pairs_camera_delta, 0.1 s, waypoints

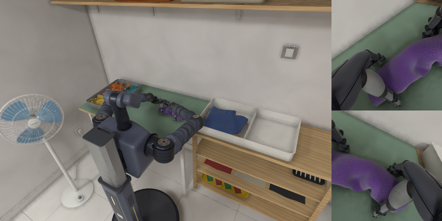R 112 40 1764, -2 67 74, 66 -55 51, 96, tips 15 -11 123, 21 105 124, 4 105 125, -13 105 121, -28 103 103. L 1 -6 1843, 29 81 51, -63 57 -54, 96, tips 15 11 123, 21 -105 125, 4 -104 125, -13 -105 122, -28 -102 103. Base. Camera 1880, -9 -79 -60

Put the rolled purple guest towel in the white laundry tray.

R: position x=+0 y=+0 z=+0 grip=-22 thumb thumb_x=+0 thumb_y=+15 thumb_z=+1 index index_x=+0 index_y=-16 index_z=+1 middle middle_x=+0 middle_y=-13 middle_z=+0 ring ring_x=+0 ring_y=-12 ring_z=+0 little little_x=+1 little_y=-10 little_z=+5 | L: position x=-1 y=-1 z=-1 grip=-19 thumb thumb_x=+0 thumb_y=-14 thumb_z=+1 index index_x=+0 index_y=+14 index_z=+1 middle middle_x=+0 middle_y=+12 middle_z=+0 ring ring_x=+0 ring_y=+12 ring_z=+0 little little_x=+0 little_y=+10 little_z=+5 | base forward=+0 left=+0 turn_left=+0.0
